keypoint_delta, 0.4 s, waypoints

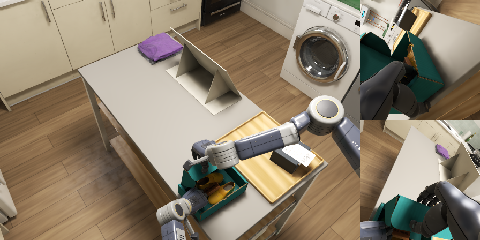R 68 910 573, 0 100 0, -36 0 93, 43, tips 15 18 124, 21 76 125, 4 77 126, -13 77 122, -27 79 109. L 52 1089 492, -8 96 28, -82 10 -56, 44, tips 15 -17 124, 21 -76 125, 4 -76 126, -12 -75 121, -28 -79 109. Base. Camera 1111, 0 76 65, 100 0 0

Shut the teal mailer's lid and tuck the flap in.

R500501501498501503502501495t501501499i500500500m500500500r501499500l500499500 L500502501497500498505499503t500500500i500500500m500499500r500497501l500501500 B500500500
